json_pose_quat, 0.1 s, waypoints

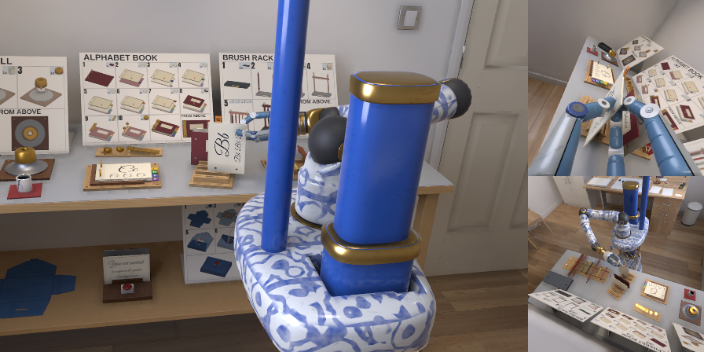R 452 117 952, 27 94 -20, 96 -28 1, 0, tips 0 -9 146, 5 3 145, -5 3 146. Base. Camera -970 426 1476, 88 -24 -41, -23 -97 6
{"arm": {"position": [0.452, 0.117, 0.952], "rotation": [0.376, -0.618, -0.469, -0.507], "gripper": 0.000, "thumb": [0.000, -0.009, 0.146], "index": [0.005, 0.003, 0.145], "middle": [-0.005, 0.003, 0.146]}, "base": [0.000, 0.000, 0.000]}

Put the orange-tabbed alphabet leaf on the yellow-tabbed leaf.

{"arm": {"position": [0.452, 0.117, 0.992], "rotation": [0.377, -0.618, -0.468, -0.507], "gripper": 0.027, "thumb": [0.000, 0.013, 0.131], "index": [-0.022, -0.013, 0.122], "middle": [0.023, -0.013, 0.121]}}
